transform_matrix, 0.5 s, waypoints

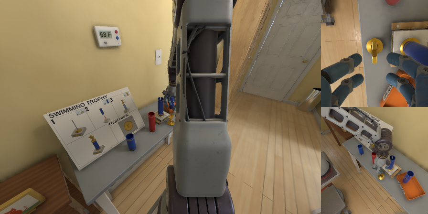R 644 -373 156, -1 1 -100, 100 -1 -1, 37, tips 18 -26 147, 18 27 147, -18 26 147, -18 -26 146. Camera 292 124 544, 57 -62 -55, -74 -68 0
matrix: 0.012 1.000 -0.005 0.644 1.000 -0.012 0.008 -0.373 0.008 -0.005 -1.000 0.156; gripper: 0.037; thumb: 0.018 -0.026 0.147; index: 0.018 0.027 0.147; middle: -0.018 0.026 0.147; ring: -0.018 -0.026 0.146

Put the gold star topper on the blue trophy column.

matrix: 0.013 1.000 -0.006 0.644 1.000 -0.013 0.005 -0.373 0.005 -0.006 -1.000 0.126; thumb: 0.018 -0.025 0.147; middle: -0.018 0.026 0.146
